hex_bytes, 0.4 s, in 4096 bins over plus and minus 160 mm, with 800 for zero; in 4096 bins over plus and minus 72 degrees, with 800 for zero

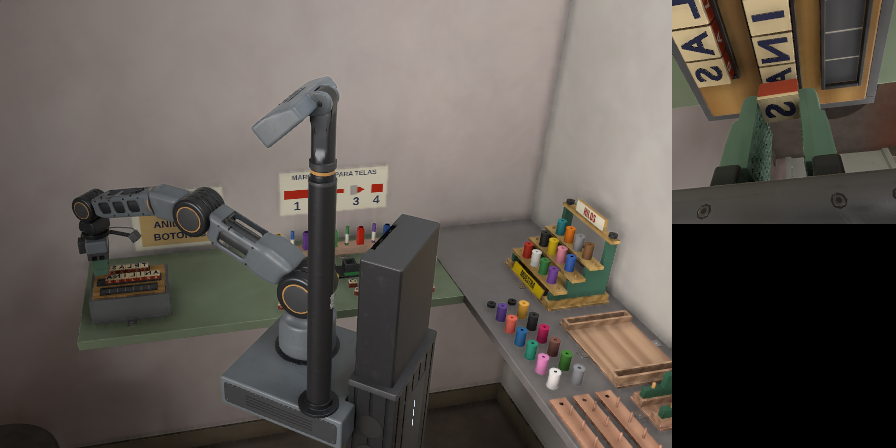R -609 967 1541, 1 100 -1, 28 -1 -96, 23. Base. Camera 1095, 1 47 88, 100 -3 0

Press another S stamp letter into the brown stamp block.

74D7FA8397FE808832FFC800800800
